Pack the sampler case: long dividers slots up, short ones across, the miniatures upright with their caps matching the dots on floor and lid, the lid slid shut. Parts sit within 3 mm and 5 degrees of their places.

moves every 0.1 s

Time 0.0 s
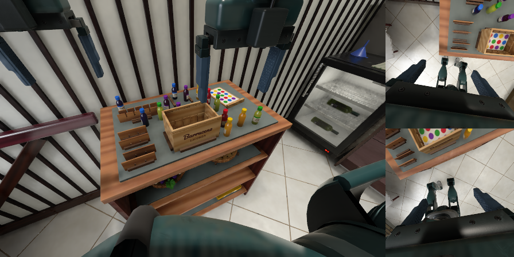C543 R520532309500600501596500529110e594492300 L439531319500600500596500529110e397492260 E483543

hold
E510501
E535502
E563504
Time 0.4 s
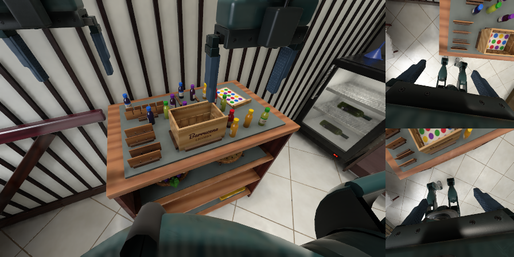C543 R524532308500600501597500525110e597492296 L443531322500600500597500524110e399492265 E486544

E579506
E573506
E548504
hold
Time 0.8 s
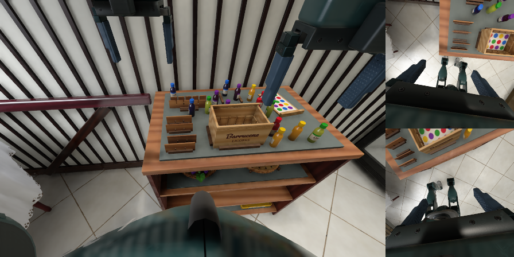C545 R547531298500600501600500493110e613491263 L475530336500600500600500493110e415492295 E504545

hold
hold
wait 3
B501499499
B506495492
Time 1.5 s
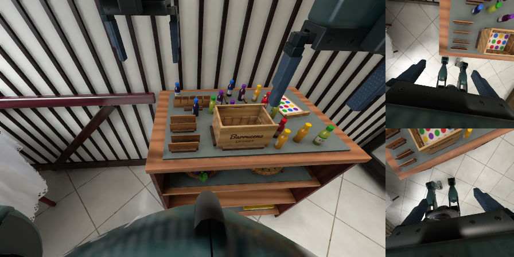C545 R548531297500600501600500492110e613491261 L477530336500600500600500491110e416492297 E505545

B515487481
B524478470
B531472462
B533469458
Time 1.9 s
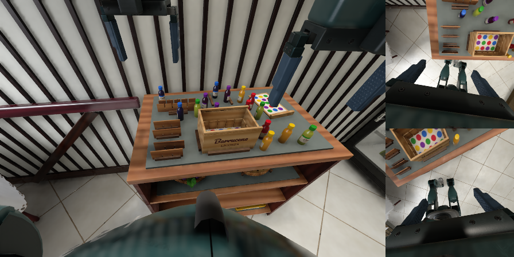C545 R548531297500600501600500492110e613491261 L477530336500600500600500491110e416492296 E505545

B532470458
B528474464
B521481473
B511490485
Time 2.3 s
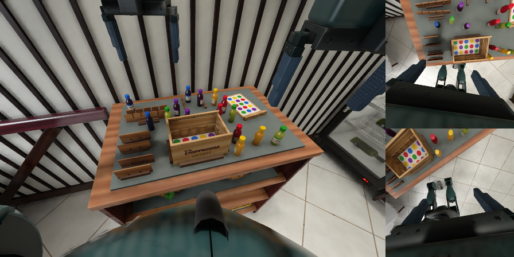C545 R548531297500600500600500492110e613491261 L477530336499600499600501491110e415492296 E505545

hold
hold
hold
hold
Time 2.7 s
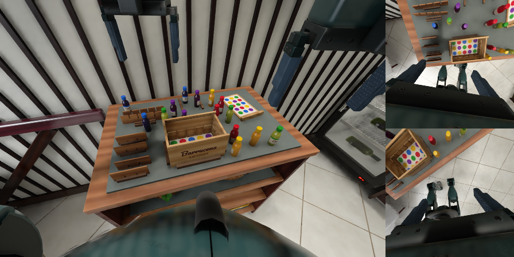C545 R548531297500600501600500492110e613491262 L477530336500600500600500491110e416492297 E505545

hold
hold
hold
R510500500500503500500 L498500503500496500460
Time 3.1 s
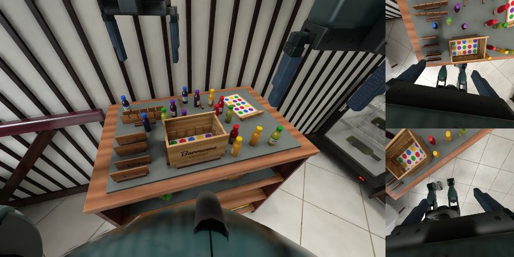C545 R548531297500600501600500492110e613491261 L477530336500600500600500491110e416492297 E505545

R523500501500507500500 L495500507500491500460
R537500502500510500500 L492500510500487500460
R546500502500513500500e523519478 L490500513500483500460
R550502502500515500500e523521475 L489500514500481500460
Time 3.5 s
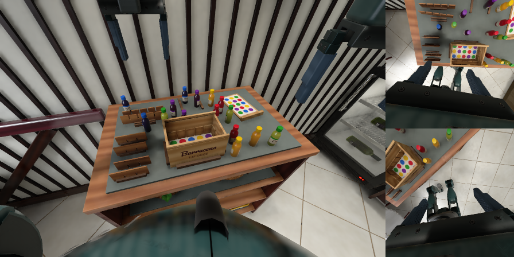C545 R563531297500600501597500477110e621498255 L474530340500600500599500510080e415492297 E505545

R551505502500515500500e520523477 L489500514500481500460
R548513503500514499500 L489500514500482500460
R544522503500512499500 L488500515500482500463
R535534502500510499500 L488500515501481500500
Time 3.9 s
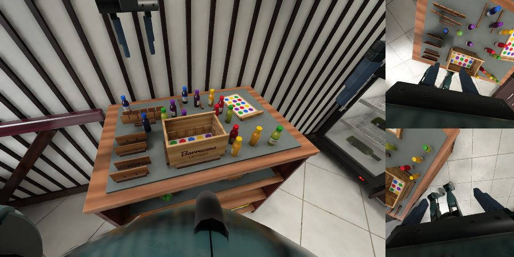C545 R584537298500600501591500457110e630509245 L469530346500600499593500538044e415492297 E505545

R525541501500507499500 L489500514501481500500
R515541500500504499500 L489500514500482500500
R508537500500502500500 L489500514500482500500
R504528501 L489500514500481500500e504498500
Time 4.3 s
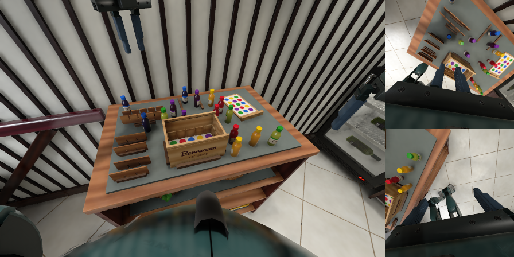C545 R592554299500600500587500451110e634521240 L464530353500600500578500562025e416493297 E505545

R501518500 L489500514500481500500
R500508500 L489500514500482500500
L488501514500482500500
L488502515500481501500
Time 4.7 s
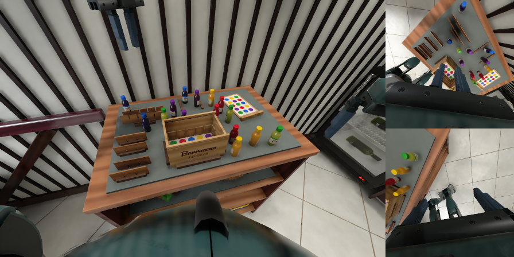C545 R592559299500600500587500451110e635523239 L459530358500600500560500580025e418493298 E505545

R500500500 L489504514500481501500
L489507514500482500500
L488510514501482500500
L489515514501481500500
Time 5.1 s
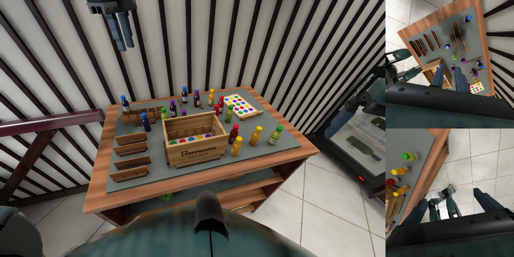C545 R592559299500600500587500451110e635523239 L454533365499600500532500595025e420495301 E505545

L489520514500481500500
L488527515500482500500
L489535515500482500500e498511506
L490543513500483500500
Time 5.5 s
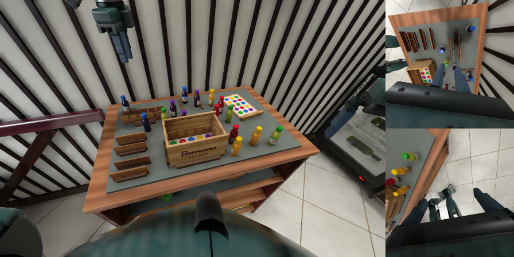C545 R592559299500600500587500451110e635523239 L449545371500600499504501600025e419499303 E505545

L492549511500485500500
L493553509500489500500
L494554506501492500500
L496552504501494500500
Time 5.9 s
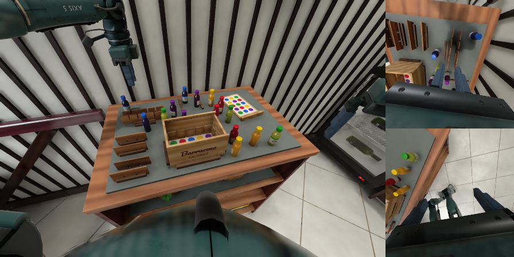C545 R592559299500600500587500451110e635523239 L446568375500600500486500599025e416508306 E505545

L498548503500496500500
L499543502500498500500e496523506
L499537501500499500500
L499530501
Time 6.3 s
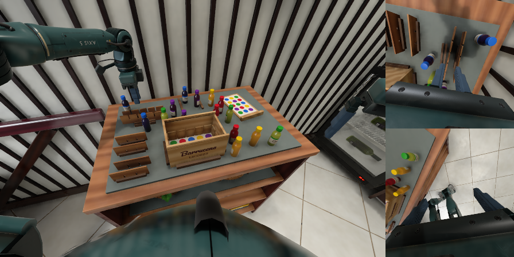C545 R592559299500600500587500451110e635523239 L445587376499600499482501598025e415518309 E505545

L500524500
L500517500
L500511500
L500505500
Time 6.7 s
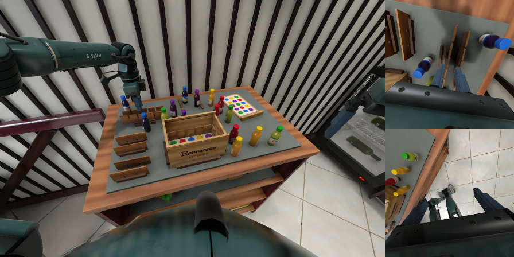C545 R592559299500600500587500451110e635523239 L445595376500600499482500598025e415522310 E505545

hold
hold
L500506498500499500500
L499513496500499500489
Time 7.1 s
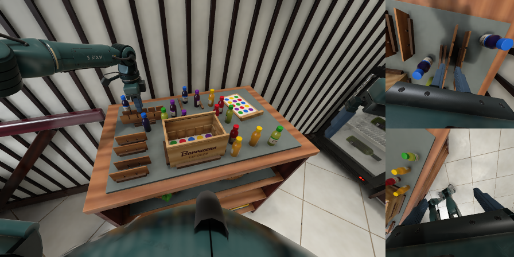C545 R592559299500600500587500451110e635523239 L445596376500600500481500598025e414522310 E505545

L499518496500499500500
L499519498
L499516500
L499512500
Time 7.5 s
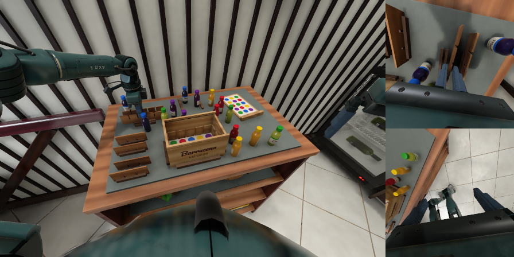C545 R592559299500600500587500451110e635523239 L445603374500600499481501598014e414525311 E505545

L500506500
hold
hold
L500500500500500500487
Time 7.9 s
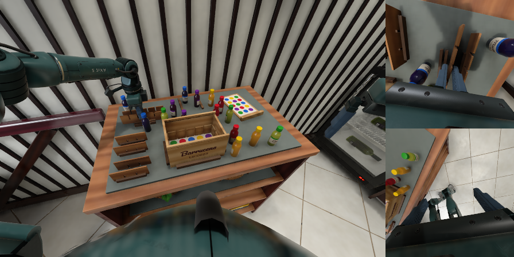C545 R592559299500600500587500451110e635523239 L444605374500600500481500598013e414526311 E505545

hold
hold
hold
L500498500
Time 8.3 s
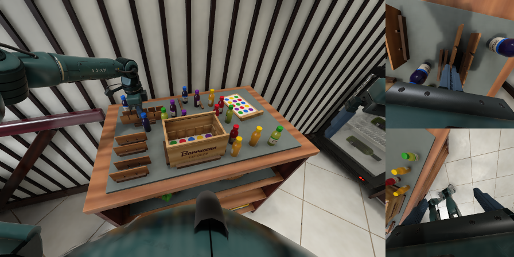C545 R592559299500600500587500451110e635523239 L444605374500600500481500598003e414526311 E505545

L500489500
L501478500
L505464497
L509454494500501500500e499474494
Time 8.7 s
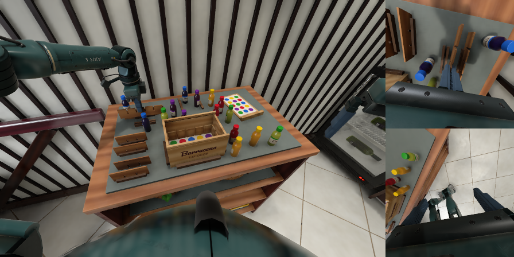C545 R592559299500600500587500451110e635523239 L446594374500600500481500598002e413522309 E505545

L517453490
L526459484499502500500
L534467480499503500500
L539475477500503500500
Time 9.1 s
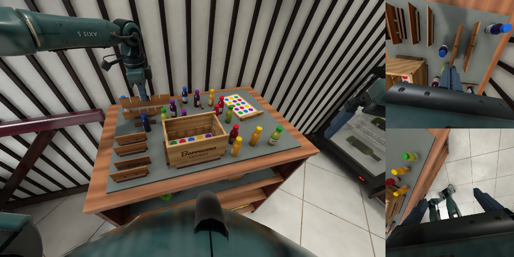C545 R592559299500600500587500451110e635523239 L458577367499600500484500599002e414511307 E505545

L543483475500503500500
L545489474500504500500e516486500
L545494474500504500500e519487501
L545497475500503499500e520490503
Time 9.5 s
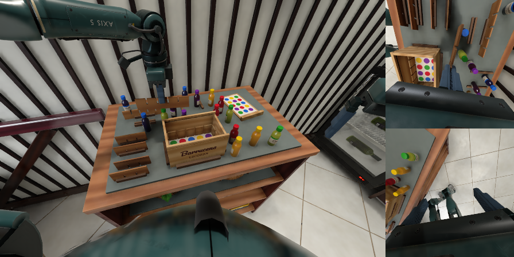C545 R592559299500600500587500451110e635523239 L477572355499600500489500599002e421505307 E505545

L542498476499503499500
L538499478499503500500
L533500480500503500500
L529500483
